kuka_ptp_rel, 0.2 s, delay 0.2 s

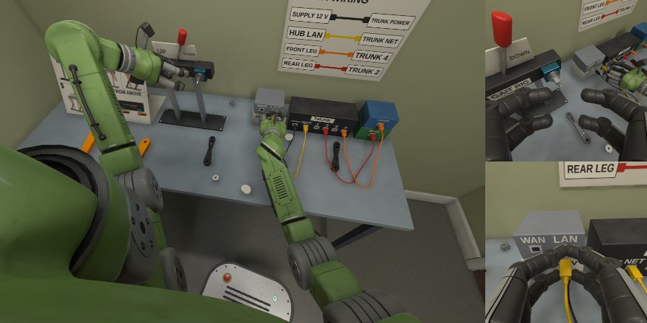R joints -35 15 17 68 -27 -46 143, 698 116 881, 92 16 -35, 17 -98 0, 0, tips 18 -4 146, 18 5 146, -18 12 146, -18 -14 146. L joints 43 -12 96 47 89 -125 90, 545 389 1105, 71 -30 -64, -39 -92 0, 32, tips 18 24 130, 18 -24 131, -18 -24 131, -18 23 131. Torso joints 654. Base. Camera 99 26 1487, 50 19 -84, 35 -94 0

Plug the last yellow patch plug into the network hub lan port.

R: PTP_REL {A1 0.03, A2 0.18, A3 -0.04, A4 -0.19, A5 0.00, A6 0.05, A7 -0.02}
L: PTP_REL {A1 -0.01, A2 0.06, A3 -0.05, A4 -0.04, A5 -0.03, A6 0.03, A7 -0.02}
L: GRIP(31.8)
